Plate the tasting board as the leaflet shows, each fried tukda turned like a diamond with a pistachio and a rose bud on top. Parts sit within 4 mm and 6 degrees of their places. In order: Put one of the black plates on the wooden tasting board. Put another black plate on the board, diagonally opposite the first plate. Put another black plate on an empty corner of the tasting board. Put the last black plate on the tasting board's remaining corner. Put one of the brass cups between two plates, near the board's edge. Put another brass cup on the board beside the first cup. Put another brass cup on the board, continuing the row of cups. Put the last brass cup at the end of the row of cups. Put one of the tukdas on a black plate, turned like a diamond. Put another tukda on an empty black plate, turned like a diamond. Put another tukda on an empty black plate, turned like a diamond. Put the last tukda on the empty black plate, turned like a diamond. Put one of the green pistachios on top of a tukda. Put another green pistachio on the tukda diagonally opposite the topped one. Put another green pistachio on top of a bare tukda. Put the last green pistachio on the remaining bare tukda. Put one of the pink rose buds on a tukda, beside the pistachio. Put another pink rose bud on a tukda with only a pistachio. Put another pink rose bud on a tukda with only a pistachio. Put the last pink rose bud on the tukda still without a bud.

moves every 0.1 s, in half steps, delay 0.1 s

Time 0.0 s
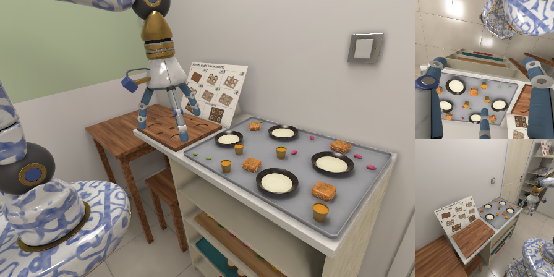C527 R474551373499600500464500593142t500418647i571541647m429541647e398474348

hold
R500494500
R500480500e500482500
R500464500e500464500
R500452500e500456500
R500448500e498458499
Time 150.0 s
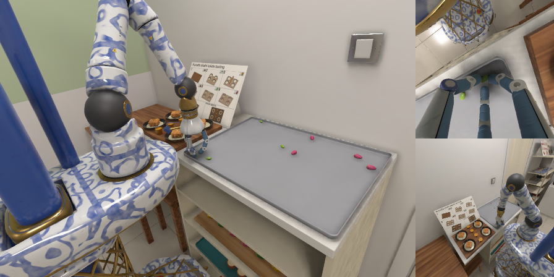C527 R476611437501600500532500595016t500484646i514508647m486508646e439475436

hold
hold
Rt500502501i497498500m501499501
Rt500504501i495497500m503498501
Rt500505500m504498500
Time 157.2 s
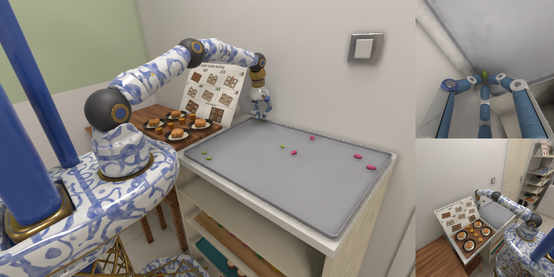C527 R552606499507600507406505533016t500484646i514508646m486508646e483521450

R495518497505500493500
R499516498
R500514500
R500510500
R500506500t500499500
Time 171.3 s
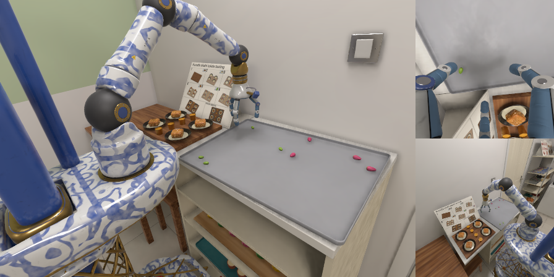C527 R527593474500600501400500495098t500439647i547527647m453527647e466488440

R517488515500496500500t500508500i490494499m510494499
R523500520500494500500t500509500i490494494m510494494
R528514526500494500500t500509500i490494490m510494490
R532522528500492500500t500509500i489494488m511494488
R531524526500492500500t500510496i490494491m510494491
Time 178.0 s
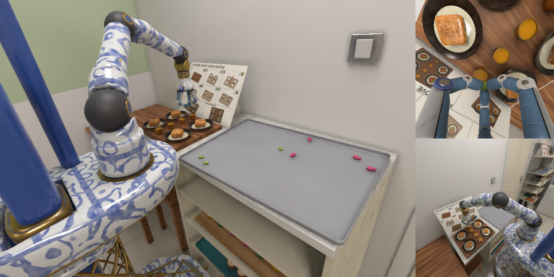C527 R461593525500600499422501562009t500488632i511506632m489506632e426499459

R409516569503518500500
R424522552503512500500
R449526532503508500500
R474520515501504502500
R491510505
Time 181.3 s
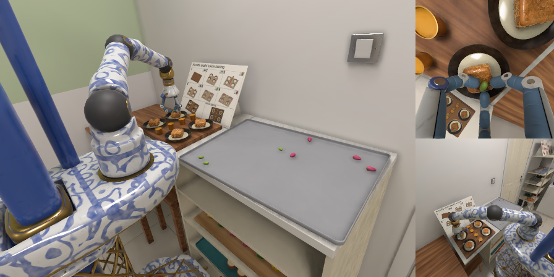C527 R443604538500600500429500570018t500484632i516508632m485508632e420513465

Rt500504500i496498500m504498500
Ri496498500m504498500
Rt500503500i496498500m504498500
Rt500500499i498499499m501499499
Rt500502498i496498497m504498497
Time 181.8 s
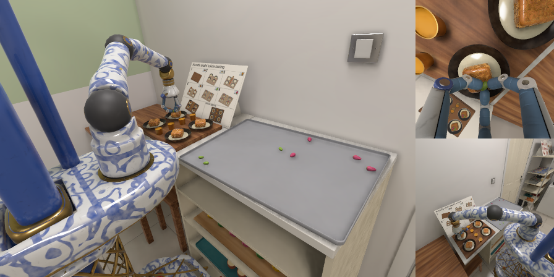C527 R443604538500600500429500570011t500487633i512507633m488507633e419513465

Rt500503497i494497495m505497495
Ri495497496
Rt500504498i495497497m505497497
hold
hold
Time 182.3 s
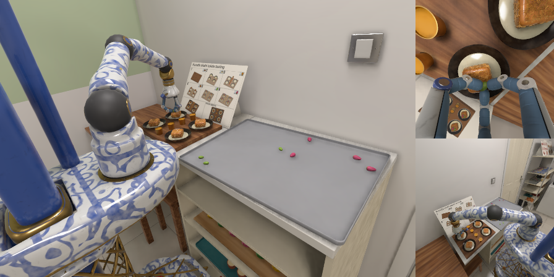C527 R443604538500600500429500570010t500488632i511506632m489506632e420513465

R502496499
R502492499
hold
hold
hold
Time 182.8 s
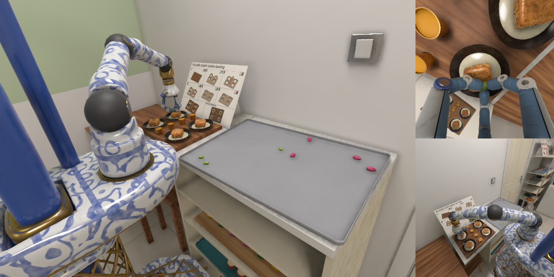C527 R443603538500600500429500570010t500488632i511506632m489506632e420512465

R500504500t500503499i496497498m504498498
R500508500t500502499i497497498m503499498
Ri498498498
Rt500501499i498498498m502499499
hold
Ri498498499
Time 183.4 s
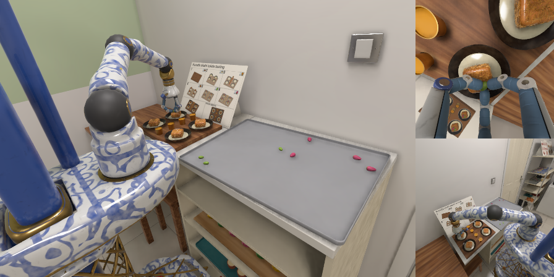C527 R443604538500600500429500570010t500487632i512506632m489506632e420513465

Ri499499499m501499499
Rt500501500i499500500m501500500
Rt500499500i500501500m499500500
Ri501501500m499501500
Rt500498500i502501500m498501500
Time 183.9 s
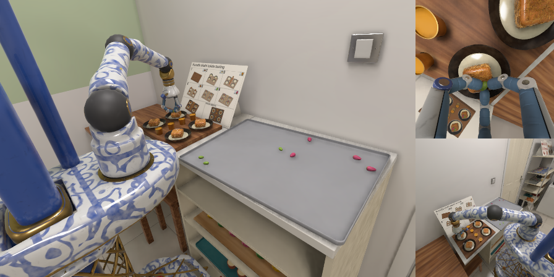C527 R443604538500600500429500570012t500486632i512507633m488507633e420513465

Rt500497500i503501500m498501500
Rt500494500i505502500m495503500
Ri504502500
hold
Ri501501500
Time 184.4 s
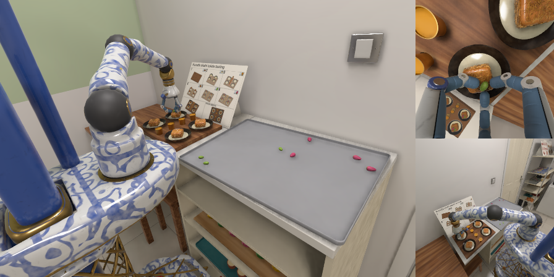C527 R443604538500600500429500570024t500480632i518509632m482510632e420513465

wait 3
R499490498
R499480498
R500484500
R500494500
hold
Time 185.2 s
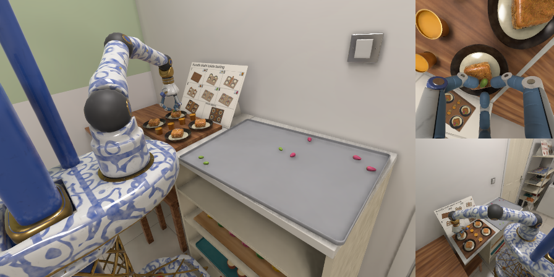C527 R443601538500600500429500570024t500480632i518510632m482510632e420511465

hold
R504494489t500503500i497499500m502499500
R510490474t500501500i498499499m502499499
R517488451500502500500t500501500
R525490429500504500500t500502500i498499500m503498500
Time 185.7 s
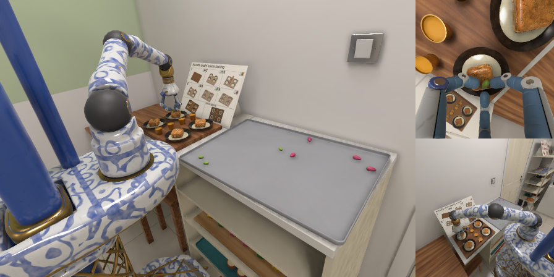C527 R444600534500600501429500570021t500481632i516509632m484509632e419505462

R532492406499506498500t500501500i499499500m501499500e488432459
R539496385497508500500i499499500e492430451
R542498375497510500500e502432448
R543498374497510500500t500501500i499500500m501499500e510436449
R543498374497512500500i499500501m501500501e516442449
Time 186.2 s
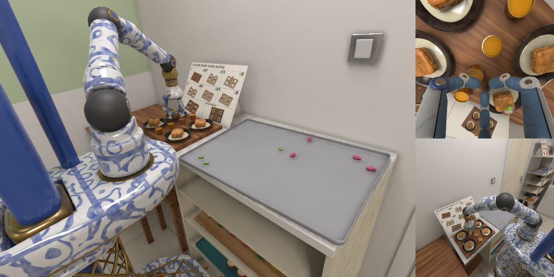C527 R454599507500600501434500575018t500482632i515508632m485508632e419487449

R545500376497514500500i499500500m501500500e520448451
R546500374497514500500m501500500e526454452
R546500374497514500500e528458452
R545500373497514500500e533462451
R545498376497514500500e534466453
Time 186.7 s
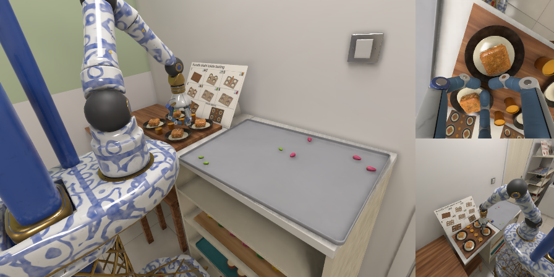C527 R465599473500600501444500583016t500483632i514508632m486508632e426474435

R546498374497512500500e537470453
R546502374497512500500e540474453
R548508373499512498500e545480460
R544516378499510498500e550488470
R540528389497508500500e560500486
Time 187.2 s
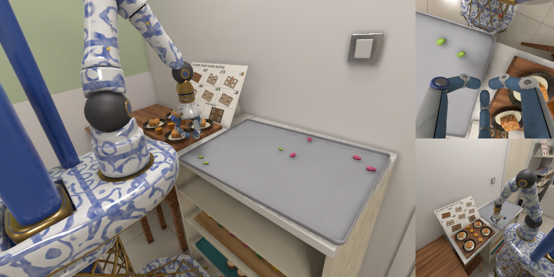C527 R477600440500600501453499588016t500483632i514508632m486508632e438467423

R532530421497506500500e554510501
R519518462e529508508
Re508504507
hold
R501500502
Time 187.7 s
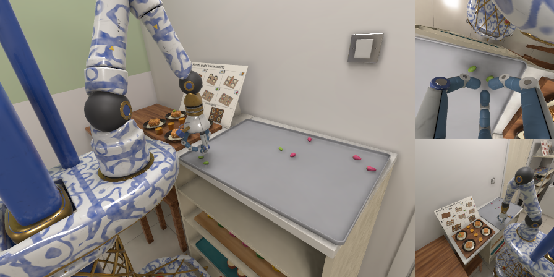C527 R482604427500600500456500590016t500483632i514508632m486508632e446468423

hold
hold
R502500499 B500501500
R502500496 B500502500
R505500493 B500504500
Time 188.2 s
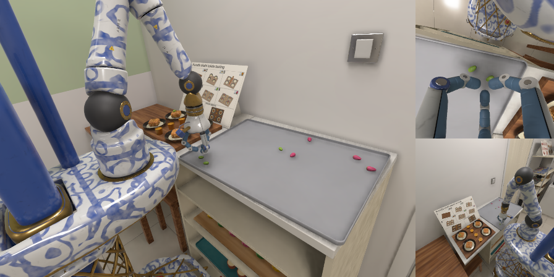C527 R482604427500600500456500590016t500483632i514508632m486508632e446468423

R508500491 B500506500
R511500489 B500508500
R513500484 B500510500
R516498482 B500512500
R518498481 B500513500
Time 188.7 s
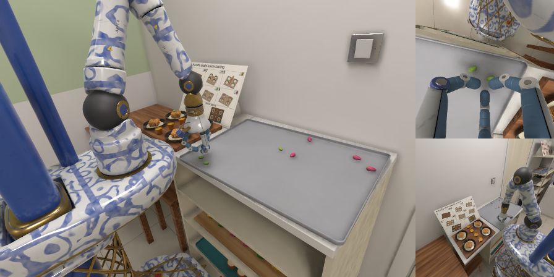C527 R482604427500600500456500590016t500483632i514508632m486508632e445468425

R518500478 B500514500
R520500477 B500515500
R521500475 B500516500
R521500475 B500516500
R523500474 B499516500
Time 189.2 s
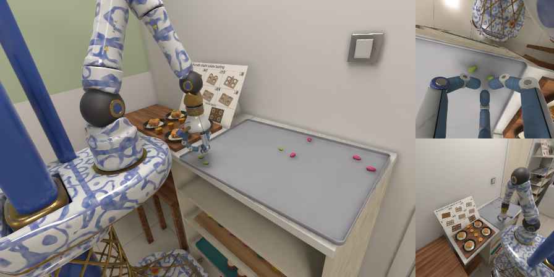C527 R482604427500600500456500590016t500483632i514508632m486508632e445469429

R523500474 B499516500
R521500475 B500516500
R519500480 B500515500
R519500480 B500515500
R517498479 B500513500
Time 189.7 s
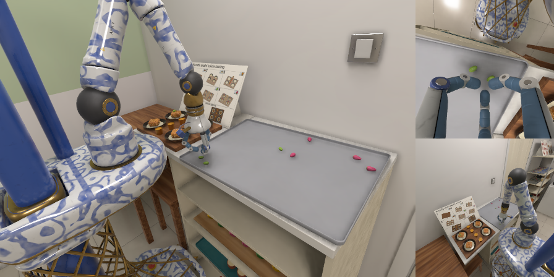C527 R482604427500600500456500590016t500483632i514508632m486508632e444470433

R515500483 B500511500
R512500486 B500510500
R510500487 B500508500
R507500492 B500506500
R505500493 B500504500
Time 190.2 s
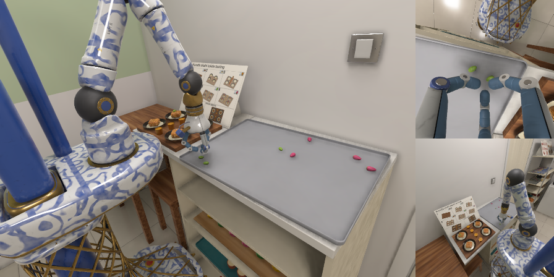C527 R482604427500600500456500590016t500483632i514508632m486508632e443470436

R503500498
hold
hold
hold
hold
R503504488
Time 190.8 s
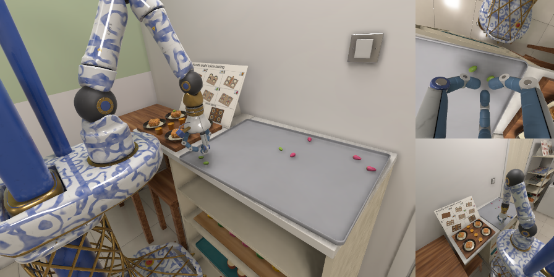C527 R482604427500600500456500590016t500483632i514508632m486508632e443470436

R505512478
R505522478500502500500
R503528485
R501520492
hold
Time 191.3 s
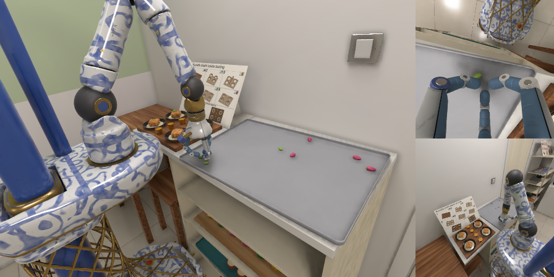C527 R483609423500600500457500590016t500483632i514508632m486508632e450473435

hold
R500500500
R502502499
R511504494500496500500
R519510488500492500500
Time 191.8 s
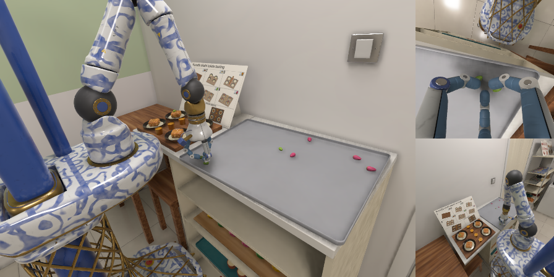C527 R483610422500600500456500590016t500483632i514508632m486508632e451473434

R515516490500492500500
R508520494
R502518499
R502512499e516504485
R500506500
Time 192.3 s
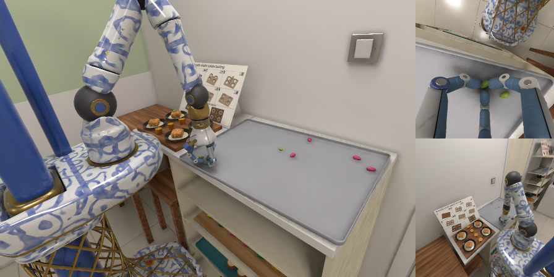C527 R486614421500600500453500588016t500483632i514508632m486508632e458476432

R500502500
hold
hold
hold
Rt500505500i496498500m504498500
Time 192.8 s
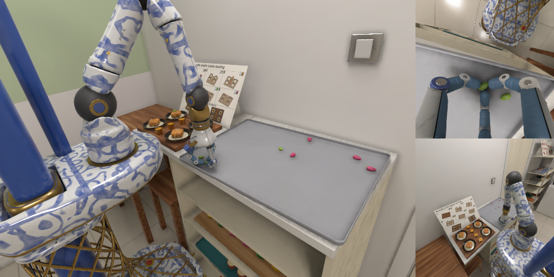C527 R486615421500600500453500588016t500483632i514508632m486508632e458476431

hold
Rm504498500
Rt500500499i500499500m501499500
Ri499499499m501499499
hold
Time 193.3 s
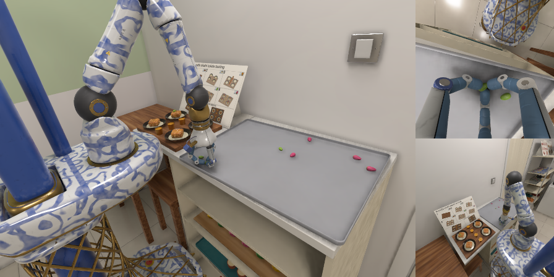C527 R486615421500600500453500588011t500487632i512507633m489507633e458476431

Ri499500499
hold
hold
hold
R501500502
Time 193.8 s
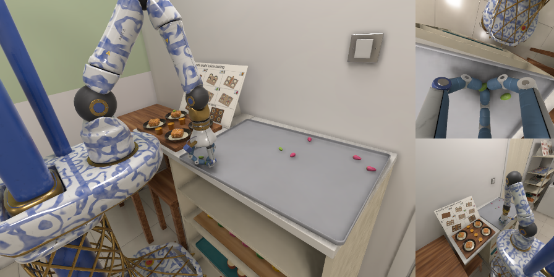C527 R486615421500600500453500588011t500486632i511507632m489507633e458476431

R504500505
R506500511
R510500515
R509500518
R511500517t500500501
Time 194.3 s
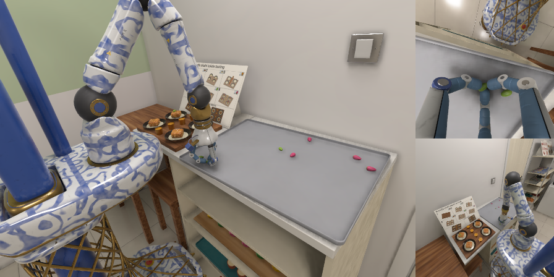C527 R488615424500600500453500588011t500486632i511507632m489507633e458477434

R510500515
hold
R502500503t500501500
hold
Ri500499500
hold
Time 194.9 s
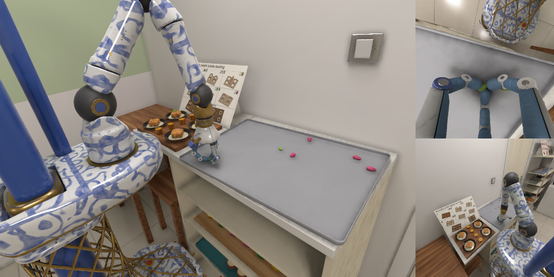C527 R489615426500600500453500588011t500486633i511507632m489507632e458477435

R500498500i499500500
Rt500499500i500501500m499500500
Rt500498500i501501500m499501500
Rt500497500i502501500m498501500
Rt500497500i503502500m497502500
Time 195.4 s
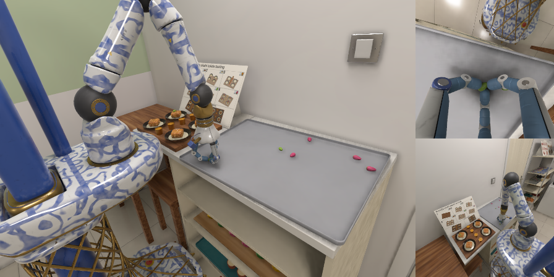C527 R489615426500600500453500588013t500485633i512507632m488507633e457477435

Rt500495500i506503500m494503500
hold
hold
hold
hold
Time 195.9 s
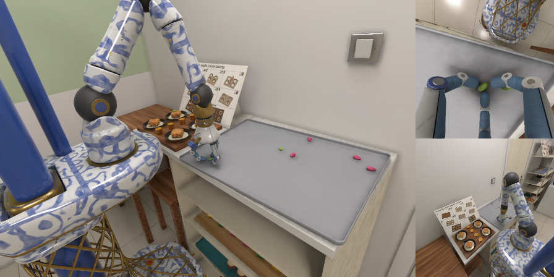C527 R489615426500600500453500588026t500479633i518510632m482510633e457477435

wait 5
R500490500500502500500
R500482500500506500500
R498484501500518500500
R500492500500532500500
R500496500500552500500
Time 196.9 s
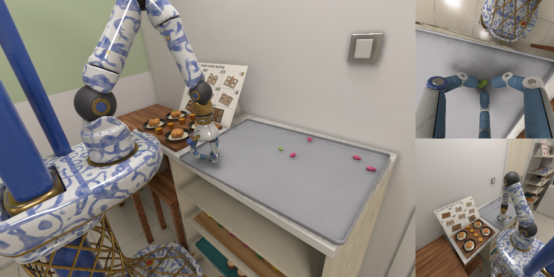C527 R489612426500600500461500592026t500479633i518510632m482510633e454476437

R500498500501568502500e491508527
R499498498501582502500
R500498500500588500500
R500496500500590500500
R500498500501592502500e490514536
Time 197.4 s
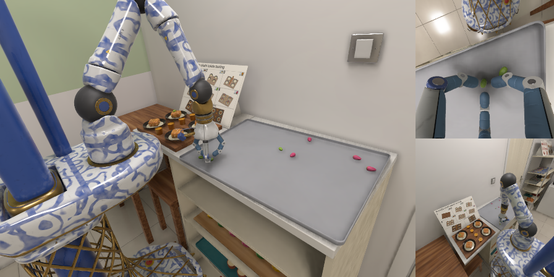C527 R489611426500600500529500596026t500479633i518510632m482510633e452478444

R500498500501592502500
R501498502500592500500
R500498500500592500500
R500498500501592502500e490518533
R502498499501592502500
